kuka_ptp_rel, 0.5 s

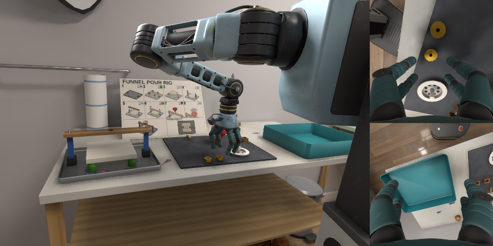R joints 110 54 -94 108 -75 98 145, 441 -208 289, 0 0 -100, 0 100 0, 112, tips 19 -66 131, 19 66 131, -19 66 131, -19 -66 131. L joints 87 63 -114 131 -109 71 107, 336 208 55, 0 0 -100, 81 59 0, 52, tips 18 34 131, 19 -34 131, -19 -34 131, -19 33 131. Torso joints 714. Base. Camera -390 389 338, 96 -4 -26, -3 -100 6

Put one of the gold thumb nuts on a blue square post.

L: PTP_REL {A1 -3.93, A2 -1.92, A3 -1.71, A4 -3.09, A5 -4.17, A6 -3.45, A7 -1.06}
L: GRIP(20.6)
L: SET_thumb({thumb_x 0.0, thumb_y -17.5, thumb_z -3.0})
L: SET_index({index_x 0.0, index_y 23.5, index_z -4.3})
L: SET_middle({middle_x 0.0, middle_y 23.5, middle_z -4.3})
L: SET_ring({ring_x 0.0, ring_y -24.3, ring_z -4.3})
